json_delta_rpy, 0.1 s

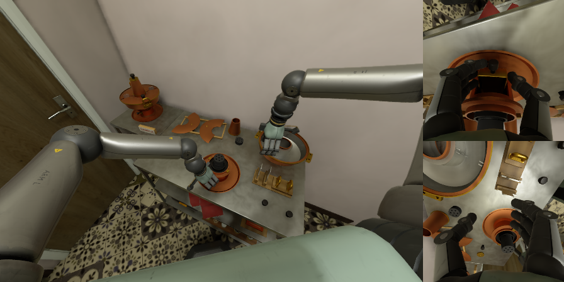R 506 -340 214, 0 1 -100, -96 28 0, 64, tips 0 -41 145, 23 40 147, 0 40 146, -23 39 146. L 468 -52 44, 14 -21 -97, 80 60 -1, 54, tips 0 35 145, 23 -19 144, 0 -37 147, -23 -36 147. Base. Head -10 48. Camera 133 -15 729, 65 -11 -75, -17 -99 0

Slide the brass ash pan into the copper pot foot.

{"left": {"grip": 0.44, "thumb": {"thumb_x": 0.0, "thumb_y": 2.8, "thumb_z": 0.1}, "index": {"index_x": 0.0, "index_y": -1.8, "index_z": 0.0}, "middle": {"middle_x": 0.0, "middle_y": -1.5, "middle_z": 0.1}, "ring": {"ring_x": 0.0, "ring_y": -1.4, "ring_z": 0.1}}}
